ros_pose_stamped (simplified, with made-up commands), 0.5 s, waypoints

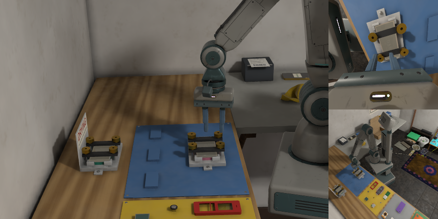R 355 56 880, 0 1 -100, 99 12 0, 35. Camera 39 1336 1484, 32 -87 -38, -94 -33 -5
pose: {position: {x: 0.3547, y: 0.0565, z: 0.8797}, orientation: {x: -0.662, y: -0.749, z: -0.003, w: 0.001}}
gripper: {position: 0.0345}

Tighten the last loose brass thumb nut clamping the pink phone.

pose: {position: {x: 0.3459, y: 0.0412, z: 0.8686}, orientation: {x: -0.182, y: -0.983, z: -0.003, w: 0.000}}
